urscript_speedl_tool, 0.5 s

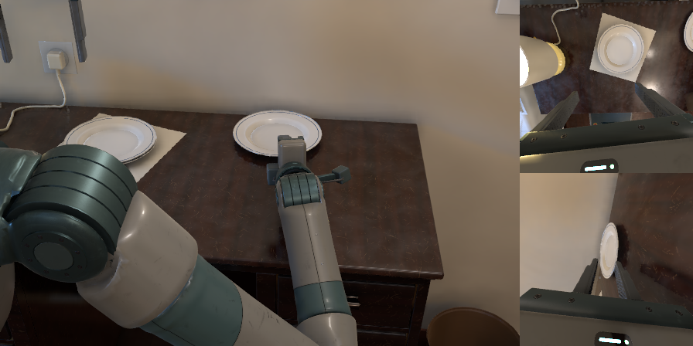R 49 719 1113, -6 27 96, 2 96 -27, 39. L -402 512 1128, 0 100 0, 100 0 2, 128. Camera 778, 0 57 82, 100 0 0

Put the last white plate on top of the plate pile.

speedl(in_tool([-0.003, 0.017, 0.087, 0.00, 0.00, 0.00]), a=5) # right
rq_move(178) # right
speedl(in_tool([0.000, 0.000, 0.000, 0.00, 0.00, 0.00]), a=5) # left
rq_move(0) # left
